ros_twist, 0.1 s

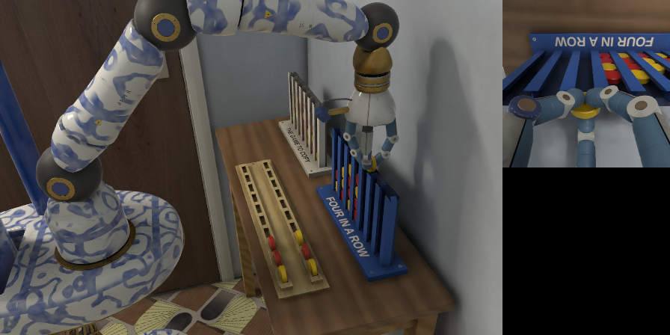R 606 -66 959, 1 0 -100, 50 87 0, 8, tips 0 -11 145, 8 3 144, -15 8 147. Base. Camera 287 -728 1425, 12 83 -54, 98 -20 -9

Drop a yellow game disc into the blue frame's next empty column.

twist: {linear: {x: 0.001, y: -0.002, z: -0.007}, angular: {x: 0.00, y: 0.00, z: 0.00}}
gripper: {position: 0.011}
thumb: {thumb_x: 0.000, thumb_y: -0.016, thumb_z: 0.001}
index: {index_x: 0.000, index_y: 0.000, index_z: 0.000}
middle: {middle_x: -0.012, middle_y: 0.007, middle_z: -0.002}
cmd_vel: {linear: {x: 0.000, y: 0.000}, angular: {z: 0.00}}
